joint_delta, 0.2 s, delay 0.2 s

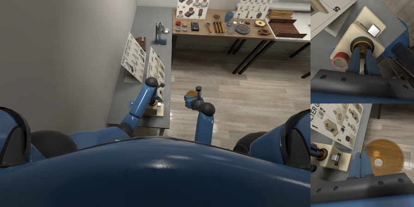R joints 9 -20 130 19 -69 155, 451 -209 309, 68 19 -71, 27 -96 0, 4. L joints -25 14 87 0 -101 140, 480 24 209, 0 0 -100, -91 -41 0, 16. Torso joints 845. Base. Camera 91 0 988, 42 0 -91, 1 -100 0

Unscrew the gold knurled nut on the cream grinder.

R500499501500501500499 L500500505500497763493
